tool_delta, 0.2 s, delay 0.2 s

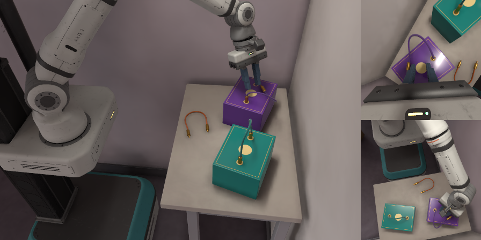R 194 655 807, 22 93 -29, -89 7 -45, 28. Camera 1498, -4 71 71, 100 6 0

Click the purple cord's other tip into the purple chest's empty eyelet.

R505472503492467516500
